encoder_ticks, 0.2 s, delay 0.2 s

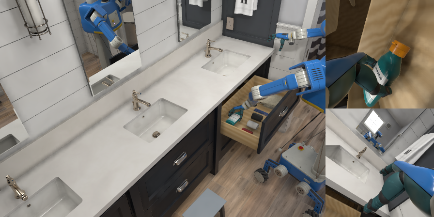R joints 66 66 -50 131 -143 75 -109, 576 -112 1079, 42 7 -90, 89 15 43, 96, tips 15 -12 123, 21 104 125, 4 107 126. L joints 49 25 -97 55 22 -62 90, 566 251 534, -13 41 -91, -96 -28 1, 72, tips 15 -7 125, 21 -96 127, 5 -91 126. Torso joints 571. Base. Camera -684 1610 2136, 68 -37 -63, -54 -84 -9
2802,2802,1474,3535,426,2905,810,96,15,-12,123,21,104,125,4,107,126,2600,2337,942,2670,2296,1347,3075,72,15,-7,125,21,-96,127,5,-91,126,571,0,0,2048

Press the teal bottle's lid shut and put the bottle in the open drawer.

2801,2802,1474,3536,425,2905,811,96,15,-12,123,21,106,124,4,106,125,2583,2304,943,2602,2286,1383,3074,56,14,-26,123,22,-92,128,4,-81,125,571,0,0,2048
